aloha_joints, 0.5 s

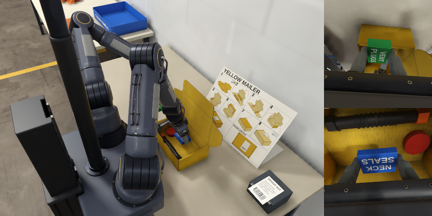R joints -63 64 -28 112 -2 11 48, 382 49 61, 27 0 -96, -1 100 0, 68. L joints 75 41 65 124 -39 46 -76, 339 226 141, 0 -50 -87, 100 1 0, 39. Torso joints 558. Base. Camera -92 -615 972, 36 65 -67, 87 -49 0
[1.308, 0.713, 1.129, 2.159, -0.675, 0.801, -1.325, 0.35, -1.103, 1.122, -0.483, 1.958, -0.030, 0.190, 0.835, 0.62, 0.558, 0.000, 0.000, 0.000]

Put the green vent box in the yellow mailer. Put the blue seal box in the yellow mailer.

[1.309, 0.713, 1.130, 2.160, -0.675, 0.802, -1.326, 0.28, -1.058, 1.240, -0.460, 1.917, -0.017, 0.102, 0.840, 0.54, 0.558, 0.000, 0.000, 0.000]
